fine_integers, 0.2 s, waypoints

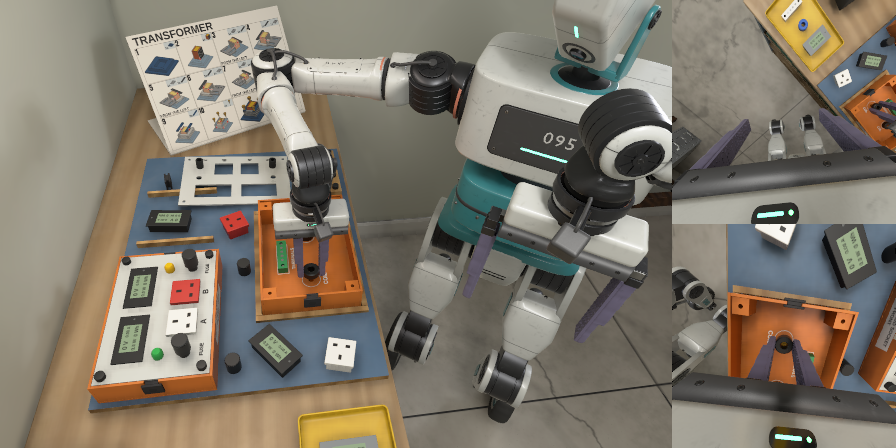R 347 -337 53, -1 0 -100, 57 -82 0, 31. L 440 22 293, 0 0 -100, 0 -100 0, 128. Base. Camera 846 -59 771, -63 -29 -72, -45 89 4
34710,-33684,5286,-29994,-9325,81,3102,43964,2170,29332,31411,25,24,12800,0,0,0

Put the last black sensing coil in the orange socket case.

34703,-33679,4722,-29991,-9330,69,1963,43964,2175,29330,31410,25,23,12800,17,1,1
